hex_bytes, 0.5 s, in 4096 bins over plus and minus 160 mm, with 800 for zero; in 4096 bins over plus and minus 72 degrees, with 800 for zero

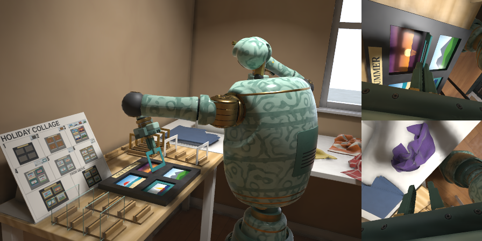R 411 299 1794, 0 100 -1, 50 -1 -87, 26. L -92 511 1461, 35 91 -23, 83 -42 -36, 2. Base. Camera 605, 1 24 97, 100 -6 0

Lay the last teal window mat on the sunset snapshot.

800800800800800800C407BC8048627FF8607FDC9C800800800
